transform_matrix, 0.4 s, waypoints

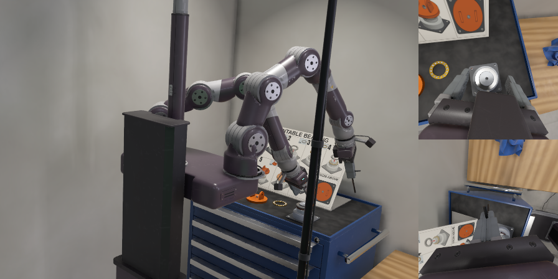R 498 -348 215, 35 -12 -93, -90 -32 -30, 4. L 465 -191 95, 55 -19 -81, -33 -94 0, 84. Base. Camera -1048 -1006 701, 73 64 -24, 67 -74 6
right matrix: 0.263 -0.899 0.351 0.498 -0.938 -0.323 -0.124 -0.348 0.224 -0.297 -0.928 0.215; gripper: 0.004
left matrix: 0.769 -0.330 0.548 0.465 -0.269 -0.944 -0.191 -0.191 0.580 -0.001 -0.815 0.095; gripper: 0.084
base: 0.000 0.000 0.000

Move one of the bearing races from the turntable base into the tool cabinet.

right matrix: 0.263 -0.899 0.351 0.499 -0.938 -0.323 -0.124 -0.347 0.225 -0.297 -0.928 0.216; gripper: 0.000
left matrix: 0.767 -0.341 0.544 0.465 -0.276 -0.940 -0.199 -0.195 0.579 0.002 -0.815 0.094
